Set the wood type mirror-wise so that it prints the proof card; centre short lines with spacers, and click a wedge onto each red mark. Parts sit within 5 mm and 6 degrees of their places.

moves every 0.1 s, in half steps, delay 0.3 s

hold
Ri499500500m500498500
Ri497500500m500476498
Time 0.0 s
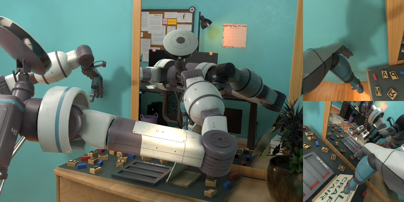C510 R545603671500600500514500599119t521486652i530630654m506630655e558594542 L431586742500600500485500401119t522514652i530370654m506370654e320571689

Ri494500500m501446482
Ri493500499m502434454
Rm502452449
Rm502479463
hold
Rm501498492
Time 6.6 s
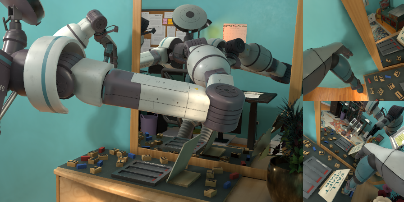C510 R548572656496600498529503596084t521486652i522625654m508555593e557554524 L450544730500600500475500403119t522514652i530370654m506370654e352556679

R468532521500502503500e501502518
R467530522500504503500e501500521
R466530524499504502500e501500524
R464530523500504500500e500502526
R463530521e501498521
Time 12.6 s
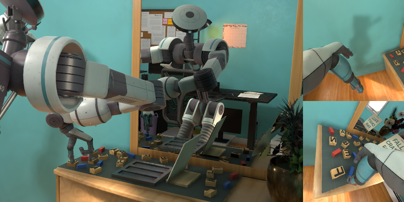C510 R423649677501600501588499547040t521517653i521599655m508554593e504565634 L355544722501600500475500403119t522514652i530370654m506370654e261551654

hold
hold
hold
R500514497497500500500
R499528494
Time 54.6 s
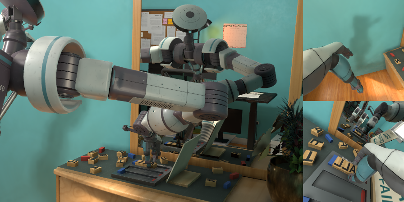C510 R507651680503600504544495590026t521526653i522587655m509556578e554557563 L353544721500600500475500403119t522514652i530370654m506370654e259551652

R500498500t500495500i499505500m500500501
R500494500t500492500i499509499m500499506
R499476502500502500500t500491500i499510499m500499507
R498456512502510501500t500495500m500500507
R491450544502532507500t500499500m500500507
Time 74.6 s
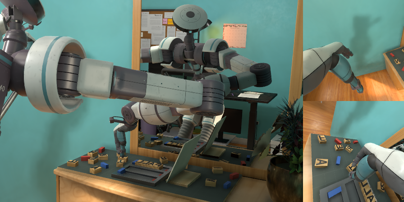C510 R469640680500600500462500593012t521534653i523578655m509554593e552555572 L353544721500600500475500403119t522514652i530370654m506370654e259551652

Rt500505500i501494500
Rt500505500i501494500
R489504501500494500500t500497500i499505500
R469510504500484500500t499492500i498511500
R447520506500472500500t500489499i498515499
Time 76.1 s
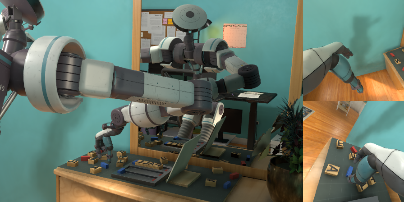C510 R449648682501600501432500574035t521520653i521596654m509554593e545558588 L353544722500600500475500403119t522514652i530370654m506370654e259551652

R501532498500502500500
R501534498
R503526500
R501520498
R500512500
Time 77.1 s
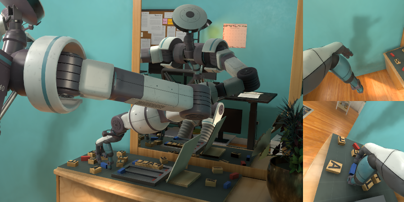C510 R449656682501600501433500574039t521517653i521599655m509554593e544562588 L353544721501600500475500403119t522514652i530370654m506370654e259551652

hold
R500504500
R500508500
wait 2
Ri501500500
hold
Rt500503500i500498500
R500498500t500506500i500495500
R500488500t500505500
R500488500t500505500i500495500
Rt500504500i501495500
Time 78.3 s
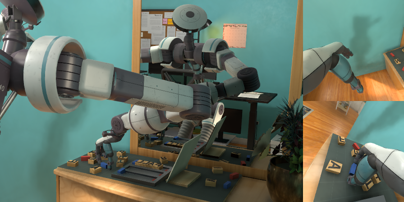C510 R449656682501600501433500574040t521516653i521599655m509554593e544562588 L353544721501600500475500403119t522514652i530370654m506370654e259551652

Ri501495500
Rt500504500i500495500
R500502500t500504500i500495500
Rt500504500i500495500
R500502500t500502499i500497499
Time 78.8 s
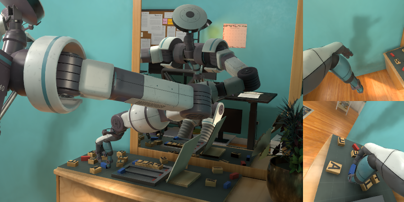C510 R449655682501600501433500574028t521524653i522591655m509554593e544562588 L353544721501600500475500403119t522514652i530370654m506370654e259551652

R500498500t501509498i501491498m500500498
R500478500t501516497i502485497m500499496e504484501
R506452499500504500500t501518497i502484497e511472493
R532438498500516500500i502483496m500500496e521472468
R563440491499530502500t502518497i503482496m500500496e529474444
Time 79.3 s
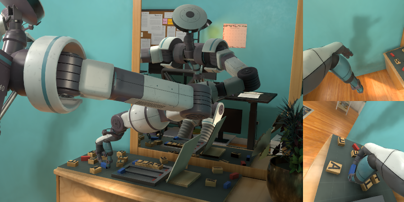C510 R449654682501600500433500574024t521526653i522587654m509554591e544562588 L353544721500600500475500403119t522514652i530370654m506370654e259551652

R590462487500542500500m500500496e533484426
R602484487500548500500m500500496e530492424
R608498486500552500500e526492426
R610500487500552500500t502517496m500500496
R608500486501552498500
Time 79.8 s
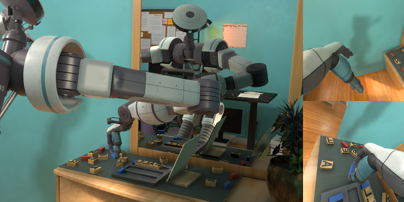C510 R464641680501600500454500589022t521528653i523587655m509554585e550555577 L353544721501600500475500403119t522514652i530370654m506370654e259551652

R608500486501552498500
R609502485498552499500m500501498
R609502485498552499500e508490458
R608502486500552497500e507488465
R601506488500548497500e506490474
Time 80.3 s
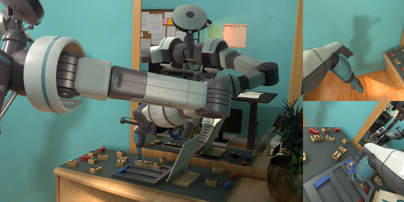C510 R491641677500600500496500600022t521528653i523587655m509554581e556554558 L353544721501600500475500403119t522514652i530370654m506370654e259551652

R573520492500536497500
R542528495500520497500
R517524498498508499500
R504510501
R499500502501500498500
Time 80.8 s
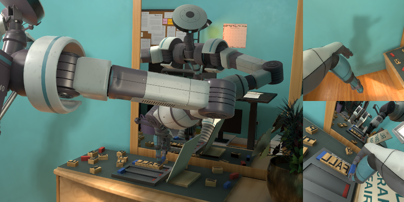C510 R519643673500600500541500591023t521528653i523587655m509555579e557552550 L353544721501600500475500403119t522514652i530370654m506370654e259551652

R498500499
hold
R500502500
R500512503500502500500
R499524504500506500500
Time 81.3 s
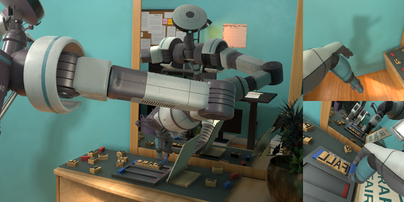C510 R520646673501600500543500590023t521528653i523587655m509555579e557553550 L353544721501600500475500403119t522514652i530370654m506370654e259551652

R498526503
R499522502
R500514500
R497508500
R496506502
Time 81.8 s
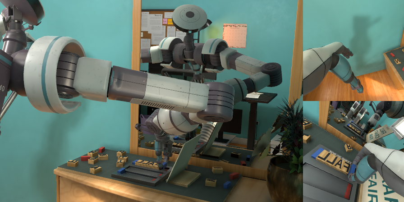C510 R520650673501600500545500589023t521528653i523587655m509555579e557555552 L353544722500600500475500403119t522514652i530370654m506370654e259551652

R495504503
hold
hold
hold
Rt502509498i501491498m500501500
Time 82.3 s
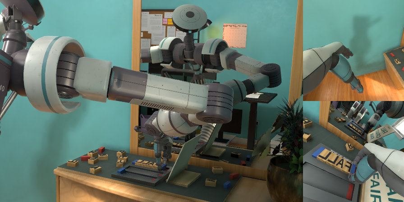C510 R519652674501600500545500589023t521527653i523587655m509555579e556556553 L353544721500600500475500403119t522514652i530370654m506370654e259551652

R500502500t500499500i500499500m500501500
Ri500501500m500499500
Rm500499500
Rt500501500i500501500
R500500500t500499500i500501500
Rt500496500i499506500m500500501
R500496500t501491500i499510500m500500507
R499478502i499513500
R498460509500494500500t500495500i499507500m500500508
R500452536499476494500i500501500m500500507
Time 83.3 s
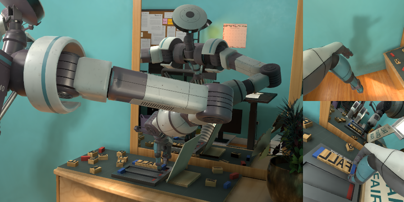C510 R519652674501600500545500589027t521525653i523589655m509554579e556557553 L353544721501600500475500403119t522514652i530370654m506370654e259551652

R499456566498458486500m500500506e497486536
R497474587499444482500e491488559
R497492597501438483500
R500508597504438482500m500500501
R501518585505444484500
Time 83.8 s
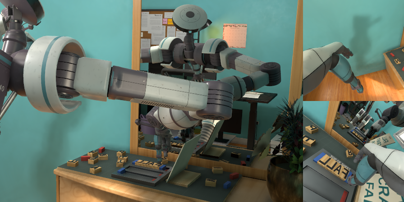C510 R519643681506600500529498596040t521516653i521600655m509554591e556554556 L353544721500600500475500403119t522514652i530370654m506370654e259551652

R500530554506462489500
R500538523504482495500
R501528506
hold
hold
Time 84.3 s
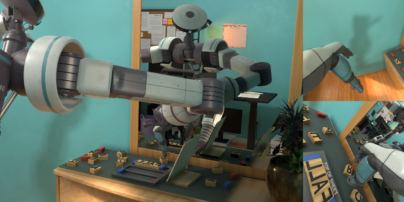C510 R519645704519598508479496598040t521516653i522599655m509554593e552554572 L353544722500600500475500403119t522514652i530370654m506370654e259551652

hold
R499508507t500502500i500498500
R500514513501498498500t500505500i500495500
R501520508e496502512
R502522501t500504500i500495500
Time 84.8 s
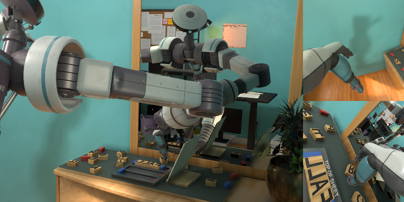C510 R519648705520598510476495597040t521516653i522599655m509554593e552556573 L353544721501600500475500403119t522514652i530370654m506370654e259551652

R500520500t500504500i500495500
R500514500i500494500
R500506500t500504500i500494500
R500504500t500504500i501494500
Rt501504500i501494500
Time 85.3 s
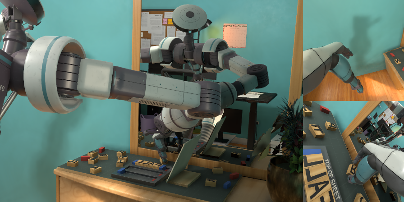C510 R519653707520597510476495597032t521521653i522594655m509554593e550557576 L353544722500600500475500403119t522514652i530370654m506370654e259551652

R500498500t500502499i500497499
R500478500t501509499i501491498m500500497
R498458496502496501500t501516497i502485496m500499496
R488446483502478501500t501518497i502483496
R476448466500458500500t501518496i502482496m500500496
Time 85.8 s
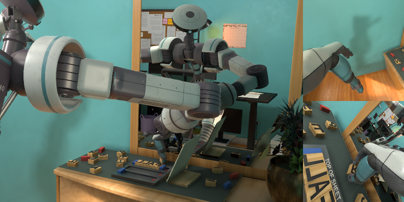C510 R519654707520597510476495597026t521525653i522587655m509554593e550558576 L353544721501600500475500403119t522514652i530370654m506370654e259551652

R473462460497448500500m500500496e513448480
R476482460497450500500m500500496e510462485
R476492466499452502500i503482496m500500496
R474500462499450502500e505516478
R473498460499446502500m500500496e501538476
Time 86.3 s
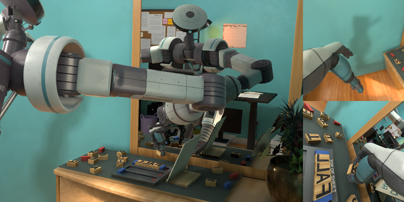C510 R515642701517597515451495587023t521526653i522586655m509554587e554549570 L353544721501600500475500403119t522514652i530370654m506370654e259551652

R469502455499442502500
R467500451499436502500m500501497
R461500446497426500500
R458502444497420500500
R456504442496418502500t502518497m500501499e489510533
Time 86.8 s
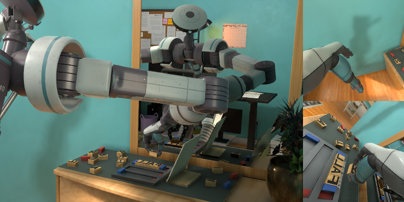C510 R508641692509597521419495559023t521526653i523586655m509554582e555552565 L353544721501600500475500403119t522514652i530370654m506370654e259551652

R458502441496418502500
R456500442497418500500
R456504442496418499500
R456502442496418499500e482504552
R455502444497418498500e480500553
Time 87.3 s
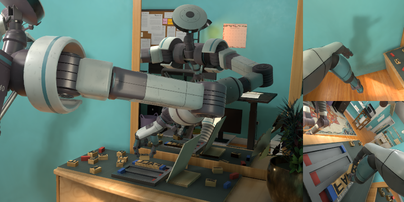C510 R496641675492597522401495485024t521526653i523586655m509555579e553556569 L353544721500600500475500403119t522514652i530370654m506370654e259551652

R455502444497418498500e479502552
R462512452496432499500e481510543
R475524470497456500500e484512533
R490526484497476500500
R497512495
